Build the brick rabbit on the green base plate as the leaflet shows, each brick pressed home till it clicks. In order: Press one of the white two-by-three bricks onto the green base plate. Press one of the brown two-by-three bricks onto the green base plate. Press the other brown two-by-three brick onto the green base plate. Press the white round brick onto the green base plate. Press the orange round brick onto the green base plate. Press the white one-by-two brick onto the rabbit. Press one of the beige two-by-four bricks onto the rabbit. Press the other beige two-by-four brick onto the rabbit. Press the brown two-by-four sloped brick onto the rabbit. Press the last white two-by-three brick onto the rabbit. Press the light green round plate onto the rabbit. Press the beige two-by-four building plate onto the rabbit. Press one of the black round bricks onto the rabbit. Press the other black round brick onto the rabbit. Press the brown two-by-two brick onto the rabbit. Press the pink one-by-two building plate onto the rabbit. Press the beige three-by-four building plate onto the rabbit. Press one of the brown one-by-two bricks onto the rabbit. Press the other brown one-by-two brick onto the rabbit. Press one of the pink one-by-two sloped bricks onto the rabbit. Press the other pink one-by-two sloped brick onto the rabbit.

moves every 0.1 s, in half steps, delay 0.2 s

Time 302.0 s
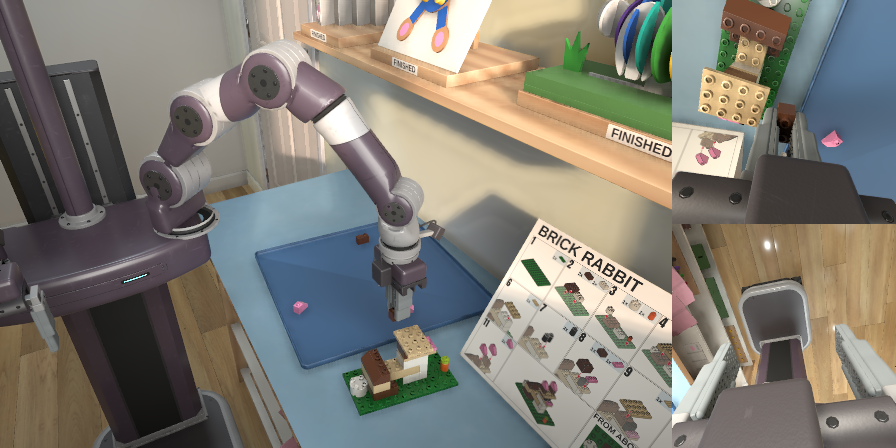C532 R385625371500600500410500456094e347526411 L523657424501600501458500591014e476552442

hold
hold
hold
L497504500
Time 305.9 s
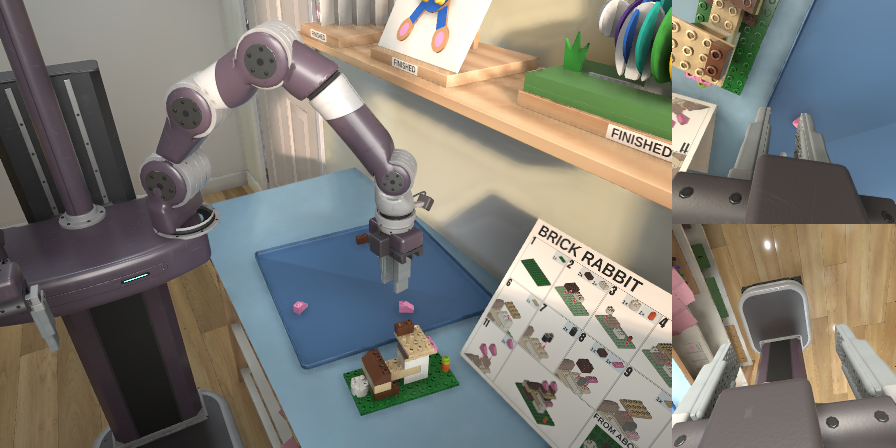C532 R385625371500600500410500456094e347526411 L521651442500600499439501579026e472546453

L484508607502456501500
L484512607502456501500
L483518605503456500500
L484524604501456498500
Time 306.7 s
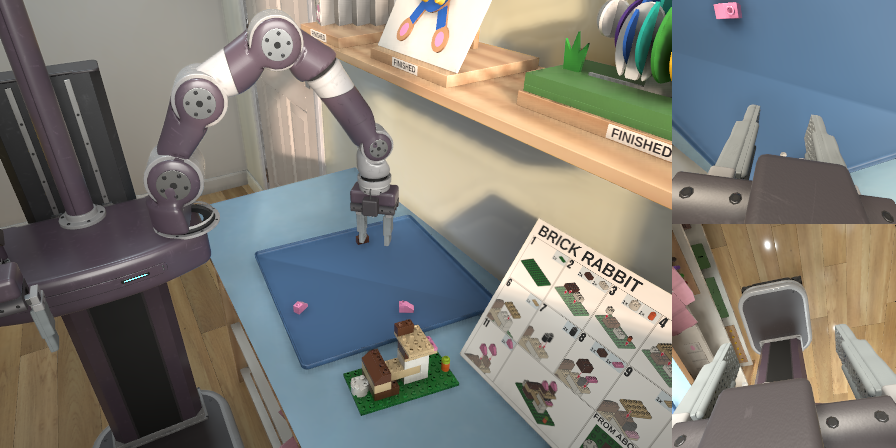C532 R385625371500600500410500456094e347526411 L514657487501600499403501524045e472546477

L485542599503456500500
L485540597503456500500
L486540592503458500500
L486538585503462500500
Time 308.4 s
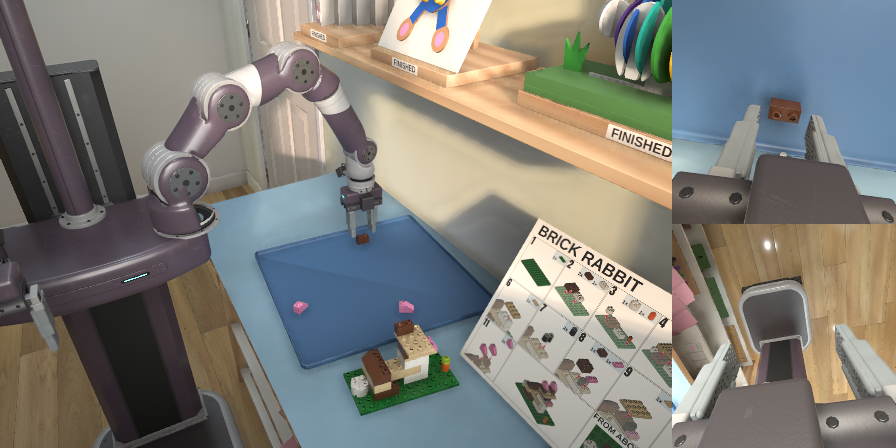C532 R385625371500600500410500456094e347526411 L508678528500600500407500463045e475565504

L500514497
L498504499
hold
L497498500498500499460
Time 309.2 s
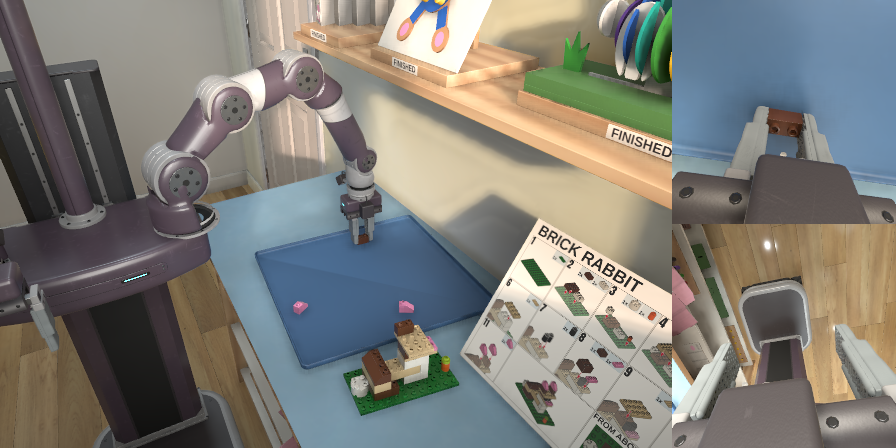C532 R385625371500600500410500456094e347526411 L508683527500600500407500463030e476569505

hold
hold
hold
L500498497
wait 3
L498482499
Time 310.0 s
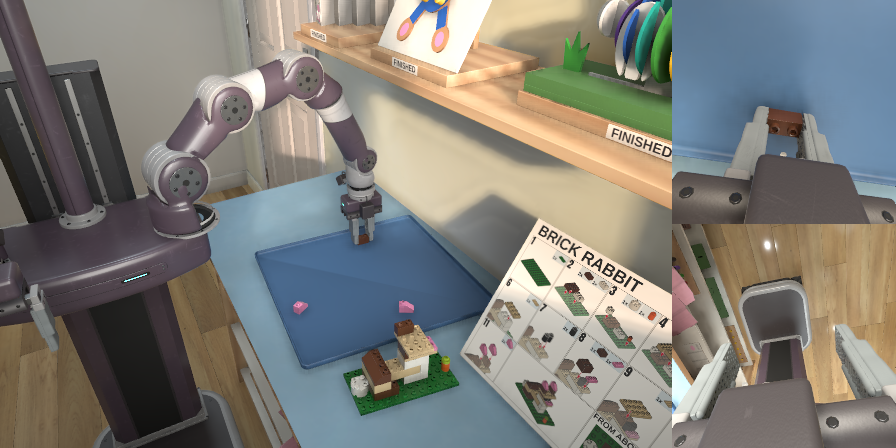C532 R385625371500600500410500456094e347526411 L508683527500600500407500463030e476569505

L499464494
L503448474
L508442450
L510452422
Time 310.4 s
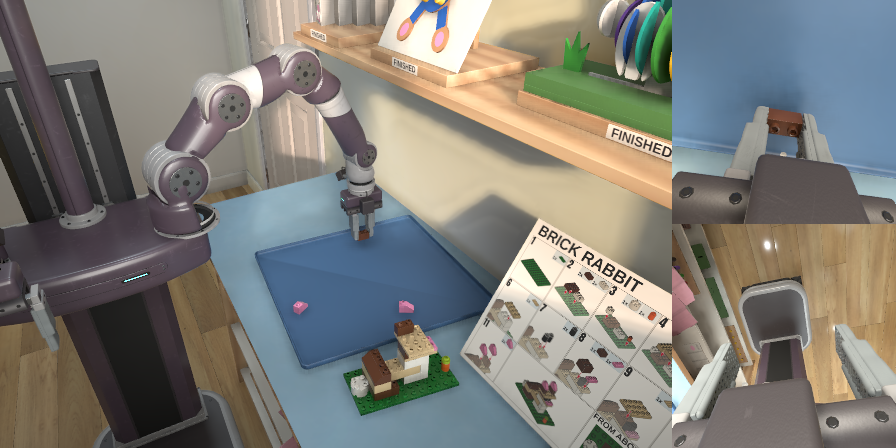C532 R385625371500600500410500456094e347526411 L508678526500600500407500463030e475566504

L513468404499502502500
L515476395
L514478392
L514476392498502499500
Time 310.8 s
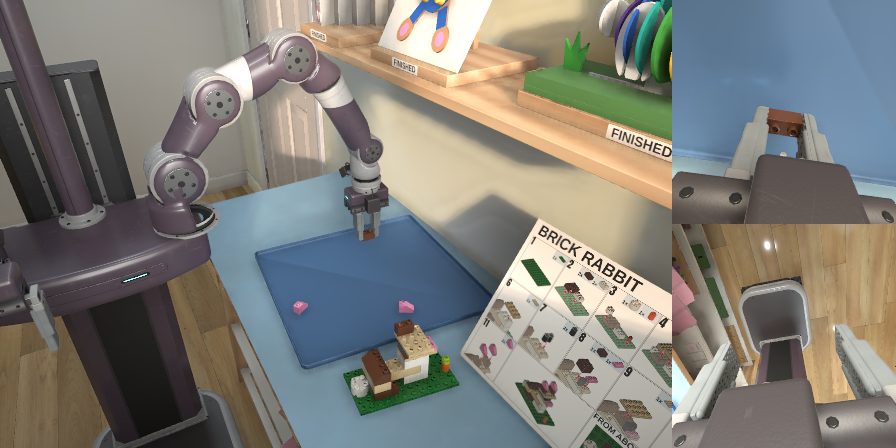C532 R385625371500600500410500456094e347526411 L511669508500600501407500464030e475556493

L514476392
L514476392497502500500
L516476393
L516478393
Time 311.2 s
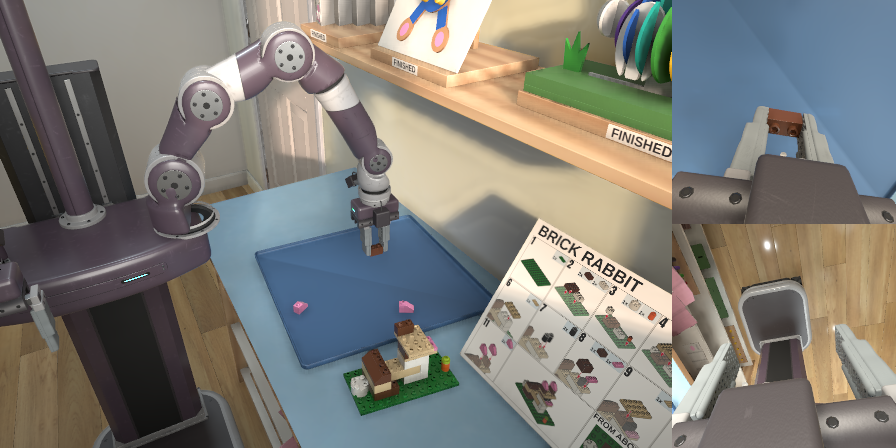C532 R385625371500600500410500456094e347526411 L515665485500600501406501465030e476551478

L514478392
L513476394498502499500
L515476395
L516476393499502502500
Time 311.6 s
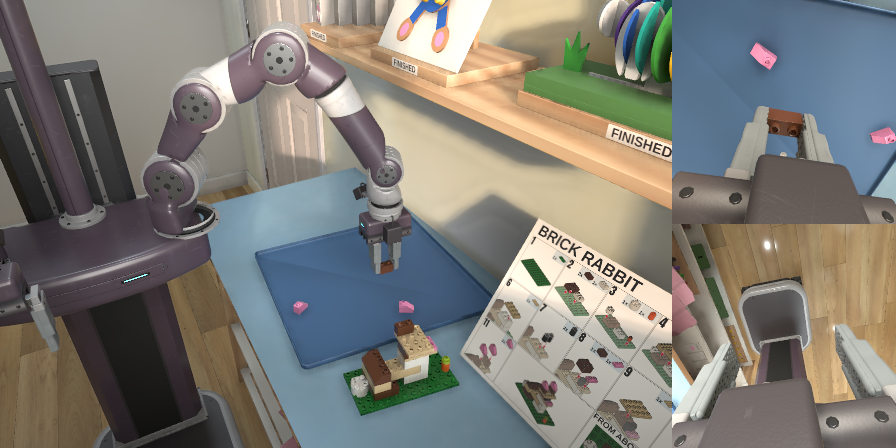C532 R385625371500600500410500456094e347526411 L519660462500600501406500465030e475549465

L514476392
L513478394497502500500
L514478392
L514478392498502499500
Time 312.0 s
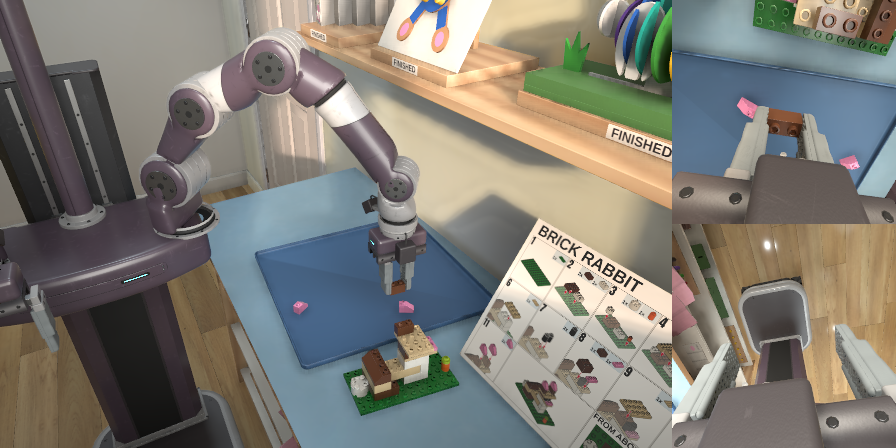C532 R385625371500600500410500456094e347526411 L522655439500600501406500466030e475549452

L513480397
L513496404
L511514418
L507528451
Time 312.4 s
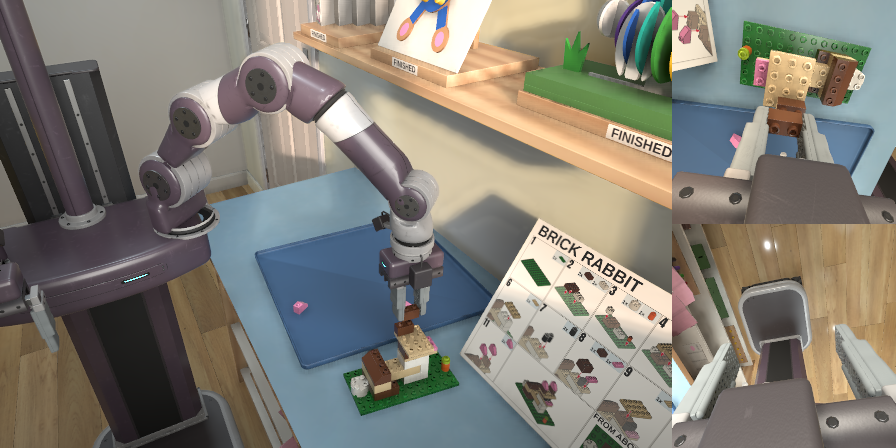C532 R385625371500600500410500456094e347526411 L526651417500600501406500467030e475552441

L501532480
L498520496
hold
hold
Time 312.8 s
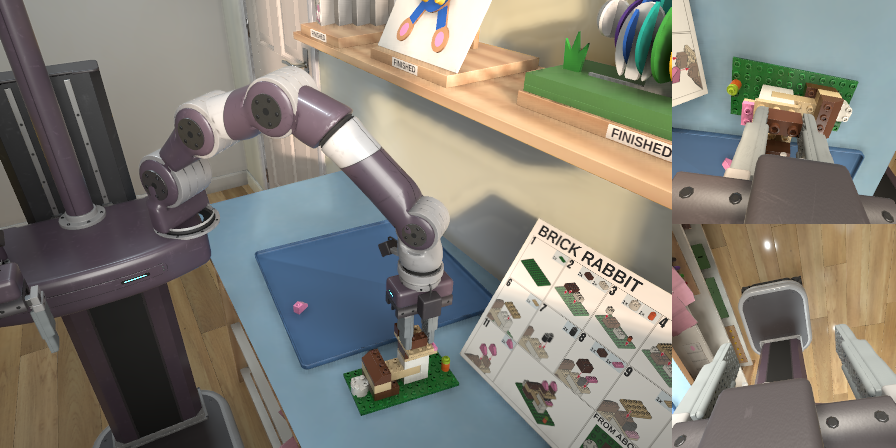C532 R385625371500600500410500456094e346526412 L528657408500600500405500467030e478559434

hold
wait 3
L497496503
hold
hold
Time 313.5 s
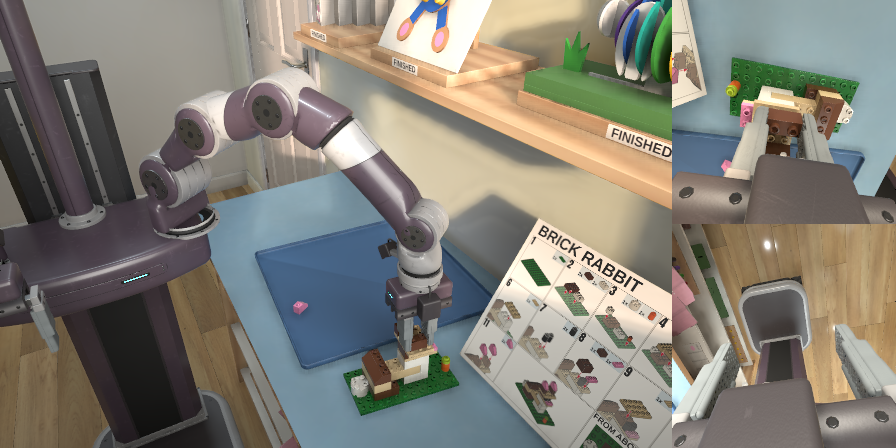C532 R385625371500600500410500456094e347526412 L528657408500600500405500467030e478560434

hold
L497504503502502501500
L496510505
hold
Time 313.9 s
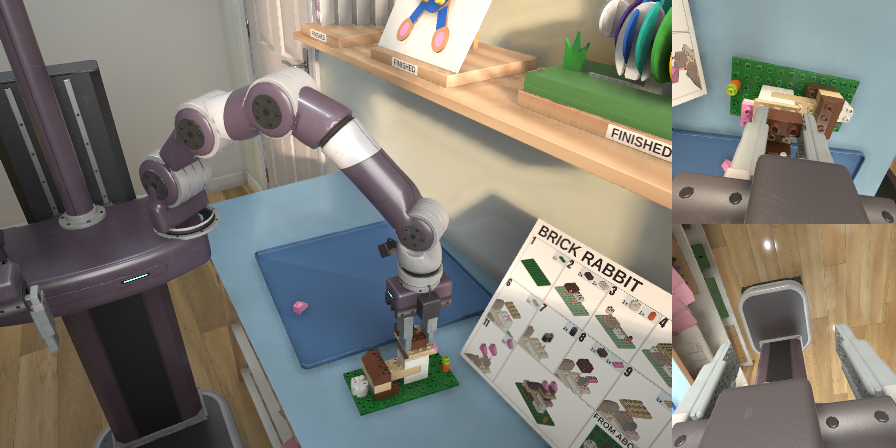C532 R385625371500600500410500456094e347526412 L528657408500600500405500468030e478560434

hold
L497498500
L497498500
hold
L497506500
L498514499
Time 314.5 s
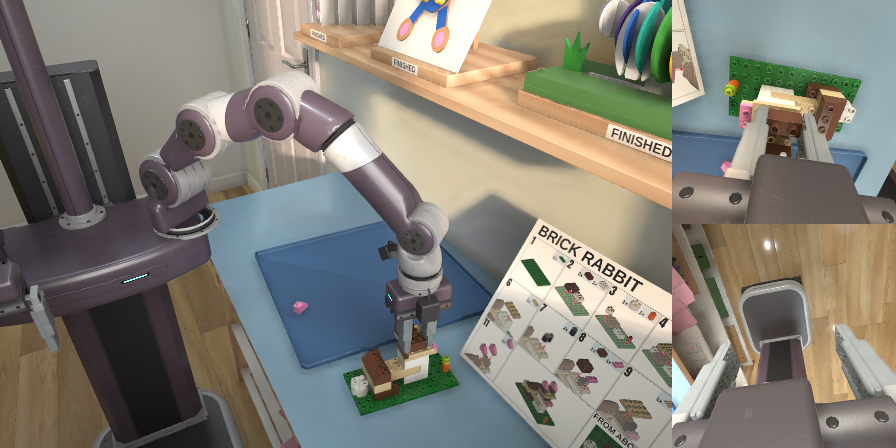C532 R385625371500600500410500456094e347526412 L527659408499600501405500468030e479561434

L497512500
L499510502
L497510503
hold
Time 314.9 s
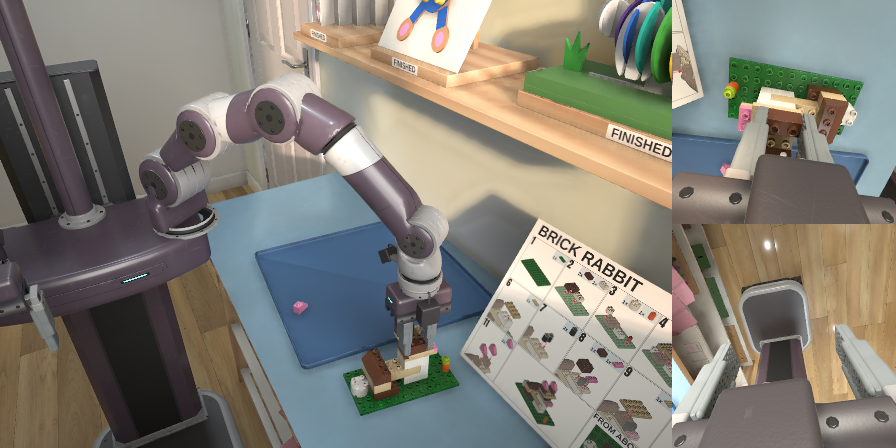C532 R385625371500600500410500456094e347526411 L528660408500600501405500468030e479562433

hold
L496504502
L497500500
hold
L497500500500500500512
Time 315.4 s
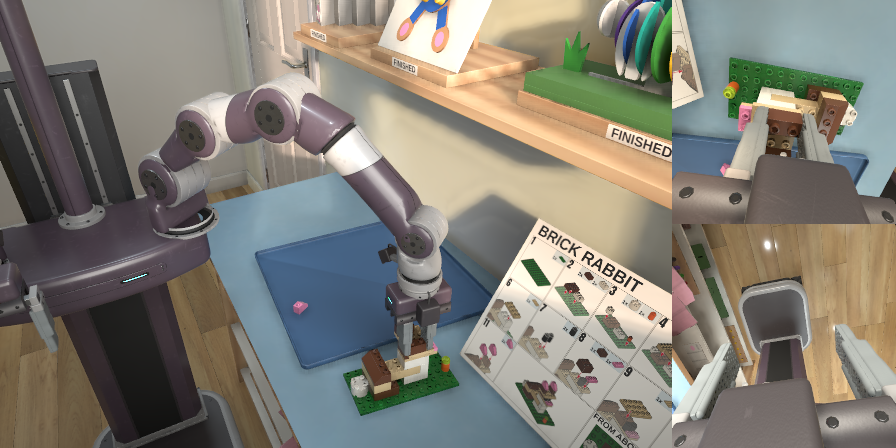C532 R385625371500600500410500456094e347526411 L528660408500600500405500468030e479562433

hold
hold
hold
hold
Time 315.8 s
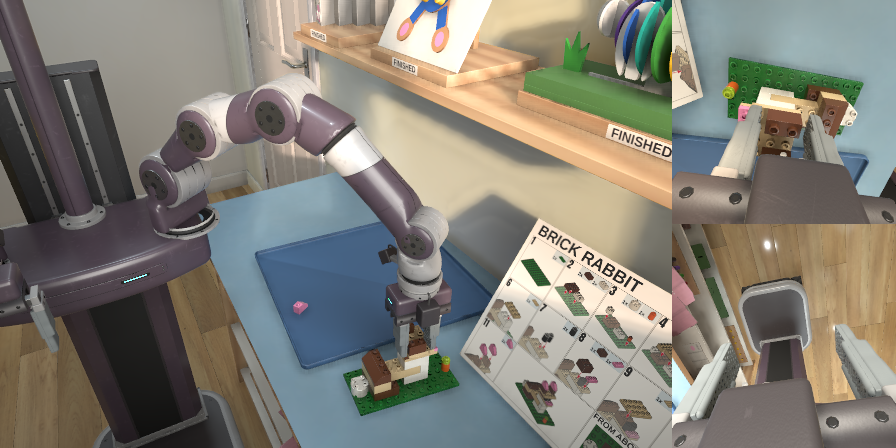C532 R385625371500600500410500456094e347526411 L528661408500600501405500468042e479562433

hold
L499484502
L499468504500498500500
L499458523498488499500
L500454547498474499500
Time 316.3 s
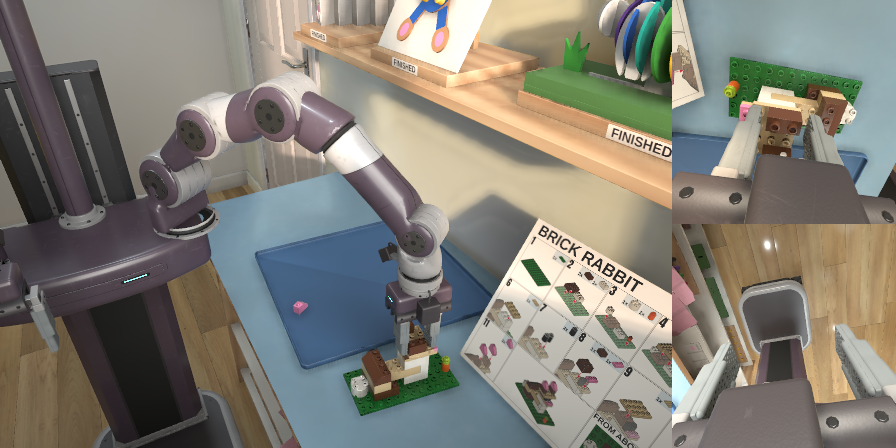C532 R385625371500600500410500456094e346526412 L528659408500600501405500468042e479561433

L499468572500460500500
L501488589500450500500
L503506596500444500500
L502518595502442501488
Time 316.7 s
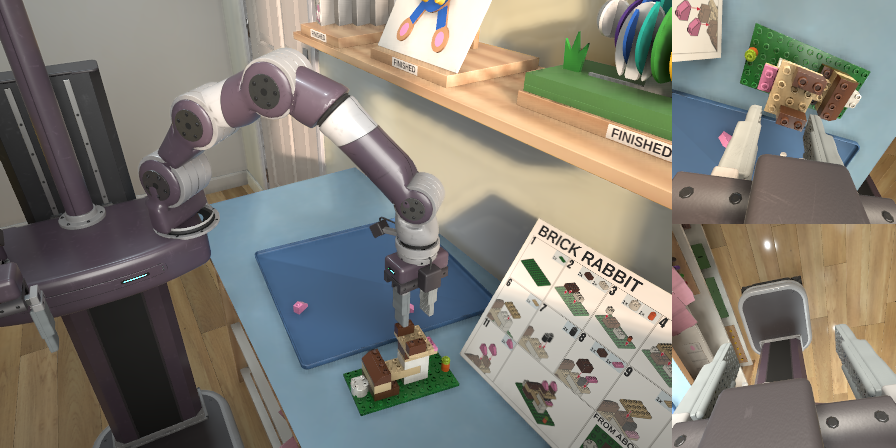C532 R385625371500600500410500456094e347526412 L528651420500600500415500447042e476554440

L501534589502442501500
L500548584501442498500
L500558578501444498500
L500562575500446500500
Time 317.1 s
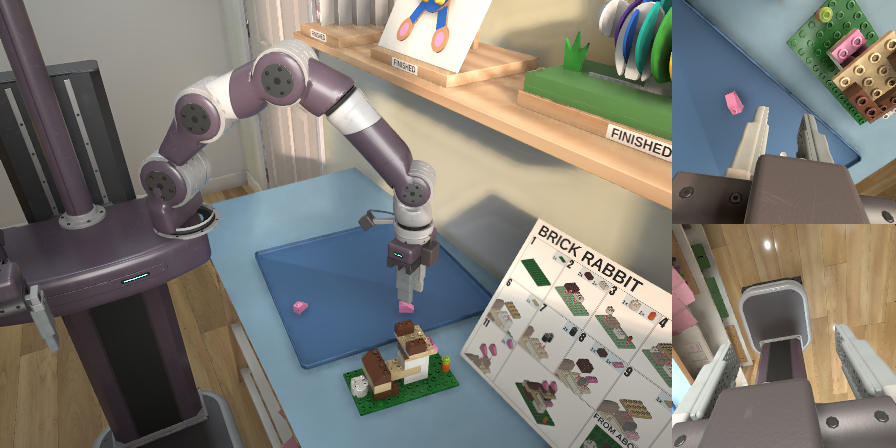C532 R385625371500600500410500456094e347526411 L528657440500600500446499416030e478553450

L500560568500450500500
L500554560501454498500
L498542540501470498500
L499530520501486498500
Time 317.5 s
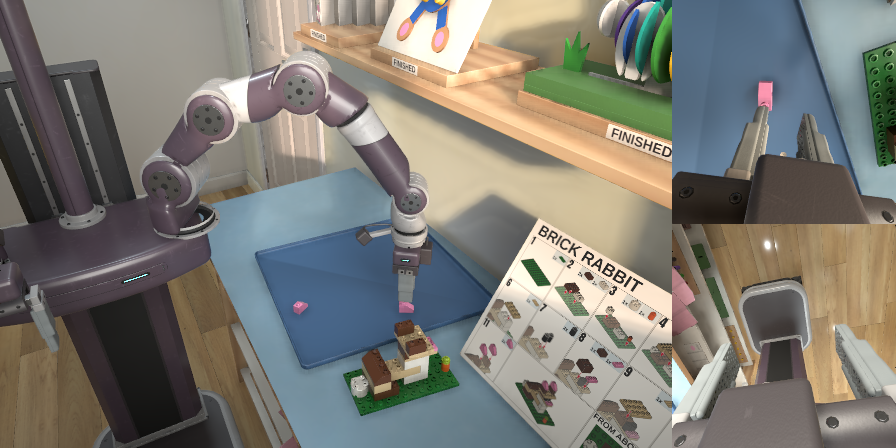C532 R385625371500600500410500456094e347526411 L529671455500600499483499402030e484560459

L499514507
hold
L497498500500500500500
hold
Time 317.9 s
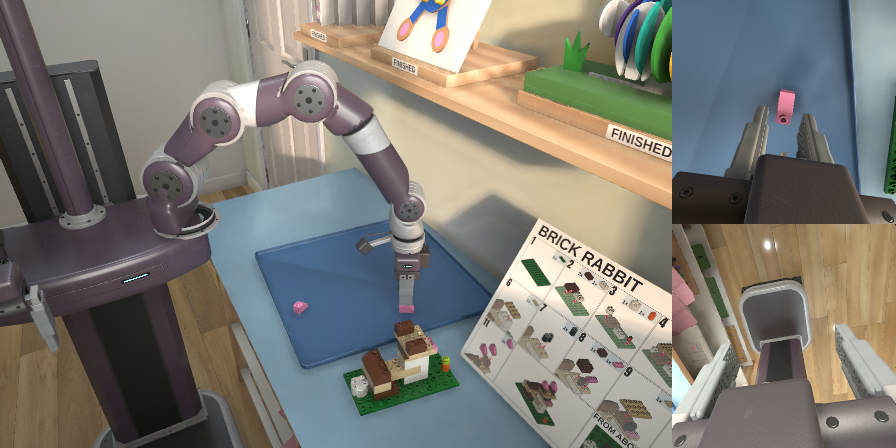C532 R385625371500600500410500456094e347526411 L529676460500600500493500400030e487565462

L498500499
L498508499
L497516500
L497524500
L497526500
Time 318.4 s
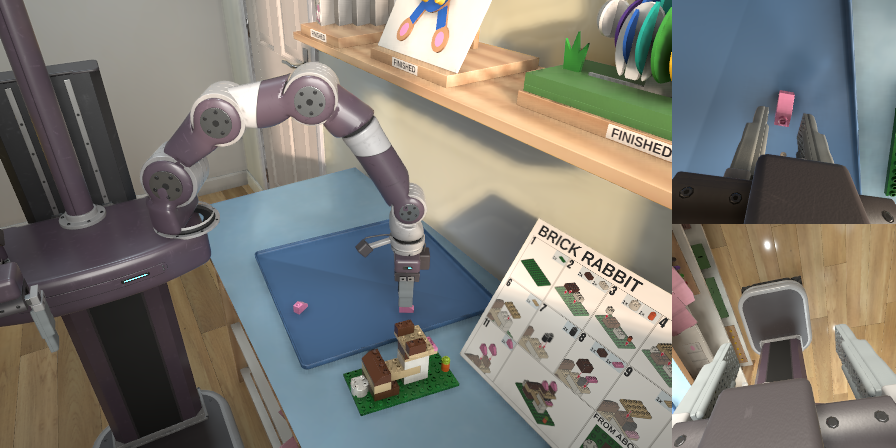C532 R385625371500600500410500456094e347526411 L529678459500600500493500400030e487565461

L497518500
L497510500
hold
hold
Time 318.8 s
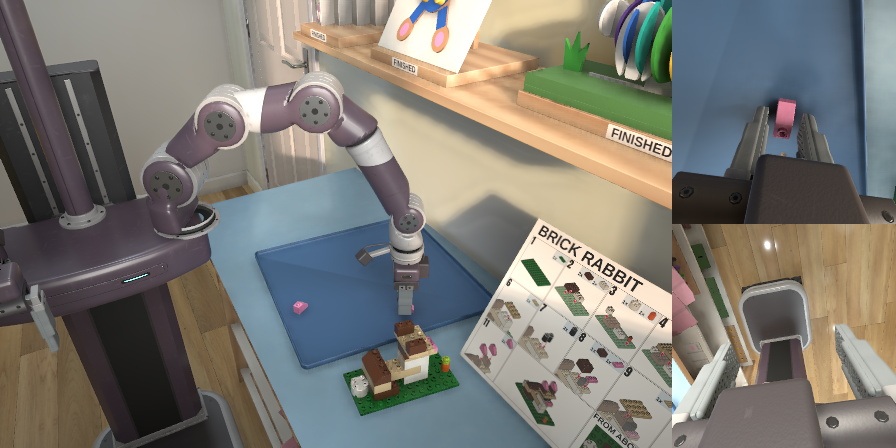C532 R385625371500600500410500456094e347526411 L529683459500600500493500400030e489569461

L497496500500500500470
hold
hold
hold
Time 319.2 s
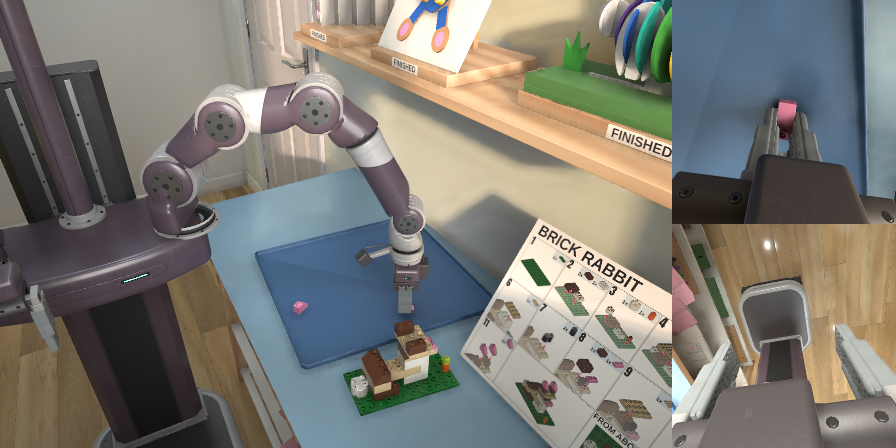C532 R385625371500600500410500456094e347526411 L529683459500600500493500400014e489570461

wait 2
L499484502
L498466499
L496440492500496500500
L495418481500492500500
L493410465500486500500
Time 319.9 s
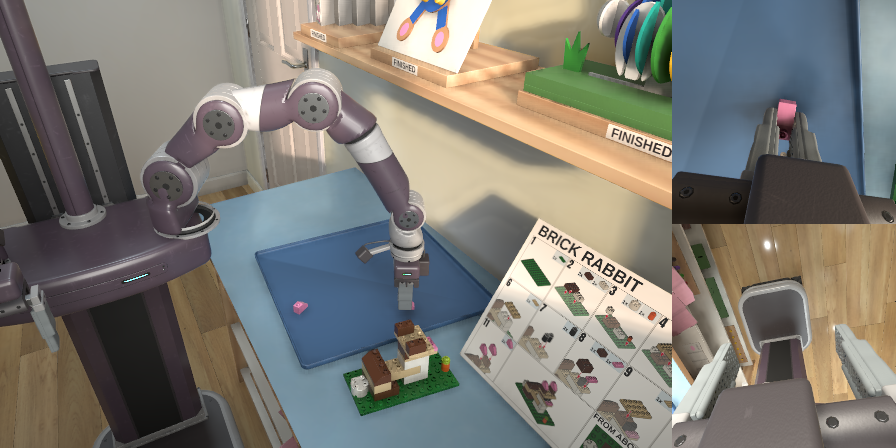C532 R385625371500600500410500456094e347526411 L529680459500600500493500400014e488567461

L490414450500480500500
L487424434500478503500
L487436422499476502500
L485456412500476500500
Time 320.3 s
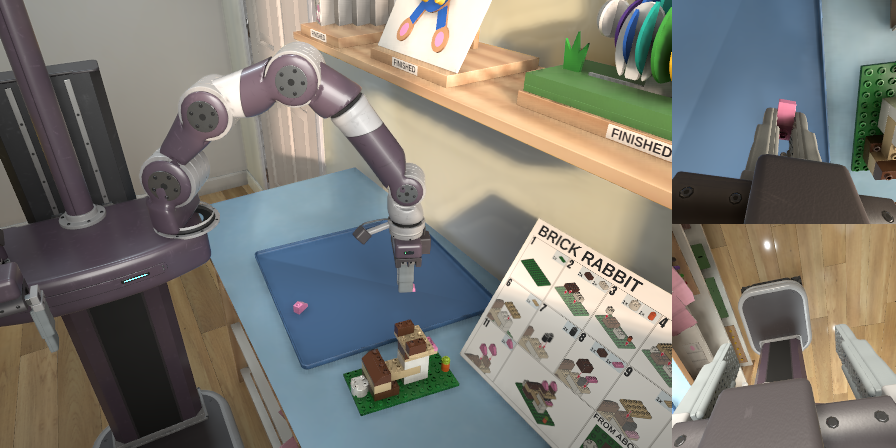C532 R385625371500600500410500456094e347526411 L528662452501600500504500400014e480555457

L483472405499476502500
L483482402499478502500
L483488411498482499500
L487500437498486499500
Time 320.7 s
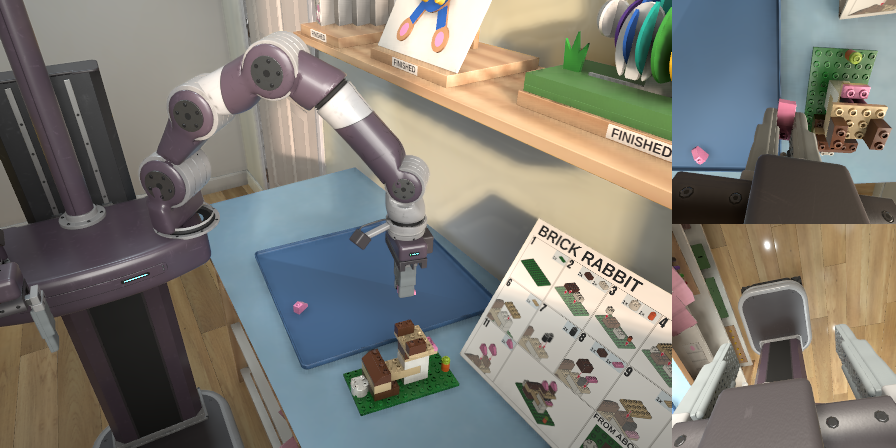C532 R385625371500600500410500456094e347526411 L525652434500600501521501402014e475550448

L491508467
L496506486499496502500
hold
hold
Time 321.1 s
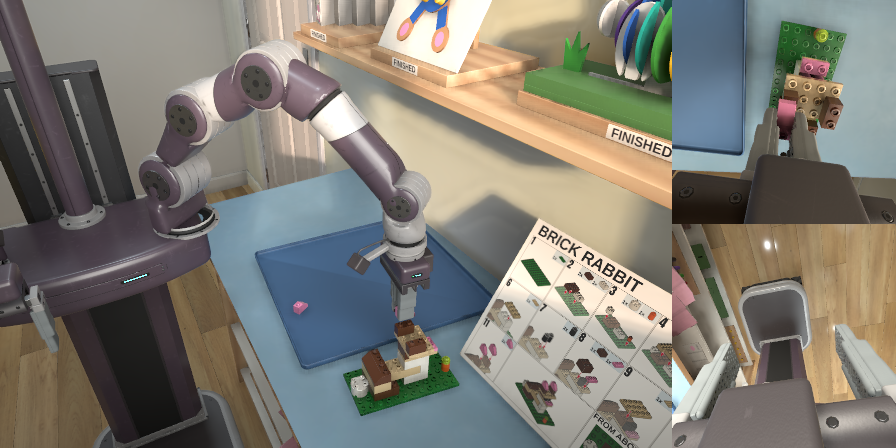C532 R385625371500600500410500456094e347526411 L523652420500600500531500405014e474551441

hold
L496506499
L496510499498502499500
L496506499
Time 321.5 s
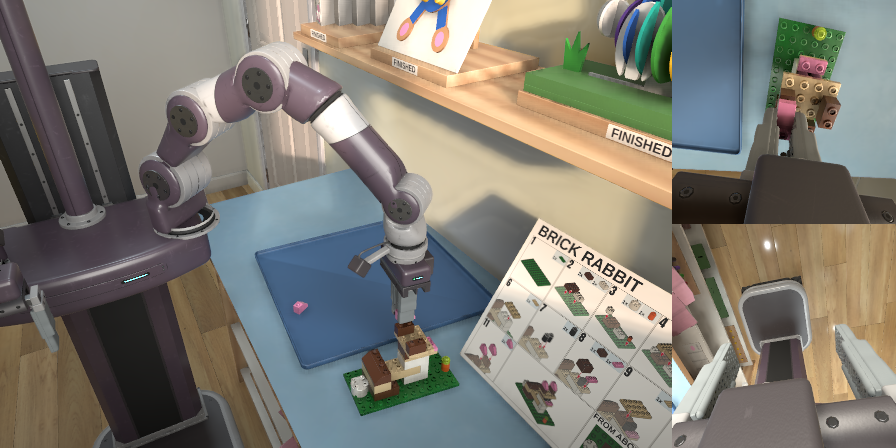C532 R385625371500600500410500456094e347526411 L523653419499600500532500405014e474552440

hold
hold
hold
L499502502
L500508503
